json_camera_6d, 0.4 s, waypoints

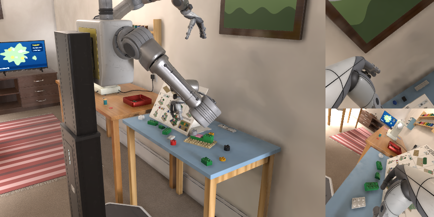R 73 57 1664, -3 96 29, -44 -28 85, 28, tips 15 20 123, 16 81 123, 7 47 80, -11 43 71. L 191 -414 1702, 0 95 31, -83 17 -53, 104, tips 9 10 133, 25 -112 135, 6 -113 135, -11 -113 131. Base. Camera 687, -1 -95 -31
{"right": {"position": [0.073, 0.057, 1.664], "rotation": [-0.898, 0.103, -0.428, -0.439, -0.276, 0.855], "gripper": 0.028, "thumb": [0.015, 0.020, 0.123], "index": [0.016, 0.081, 0.123], "middle": [0.007, 0.047, 0.080], "ring": [-0.011, 0.043, 0.071]}, "left": {"position": [0.191, -0.414, 1.702], "rotation": [0.558, 0.254, -0.790, -0.830, 0.174, -0.531], "gripper": 0.104, "thumb": [0.009, 0.010, 0.133], "index": [0.025, -0.112, 0.135], "middle": [0.006, -0.113, 0.135], "ring": [-0.011, -0.113, 0.131]}, "base": [0.000, 0.000, 0.000]}

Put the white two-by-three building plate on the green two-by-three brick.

{"right": {"position": [0.049, 0.116, 1.687], "rotation": [-0.582, 0.197, -0.789, -0.813, -0.178, 0.555], "gripper": 0.028, "thumb": [0.014, 0.020, 0.123], "index": [0.017, 0.082, 0.123], "middle": [0.007, 0.047, 0.079], "ring": [-0.011, 0.043, 0.071]}, "left": {"position": [0.191, -0.414, 1.702], "rotation": [0.558, 0.254, -0.790, -0.830, 0.175, -0.530], "gripper": 0.104, "thumb": [0.009, 0.010, 0.133], "index": [0.025, -0.112, 0.135], "middle": [0.006, -0.113, 0.135], "ring": [-0.011, -0.113, 0.131]}, "base": [0.000, 0.000, 0.000]}
